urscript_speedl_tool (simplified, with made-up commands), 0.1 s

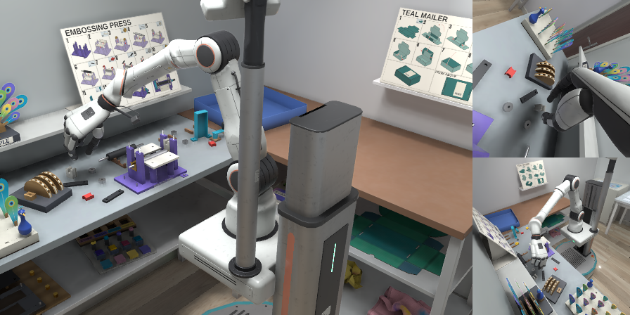R -507 784 1534, -28 91 31, -75 0 -67, 15, tips 21 41 176, 26 92 178, 5 62 106, -14 57 94, -30 55 84. Base. Camera 889, 1 46 89, 100 -2 0

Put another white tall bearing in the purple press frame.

speedl(in_tool([-0.029, 0.039, 0.087, -0.33, -0.12, -0.73]), a=5)
rq_move(226)
set_thumb([0.000, 0.000, 0.000])
set_index([0.000, 0.000, 0.000])
set_middle([0.000, 0.000, 0.000])
set_ring([0.000, 0.000, 0.000])
set_little([0.000, 0.000, 0.000])
set_base([0.000, 0.000, 0.00])
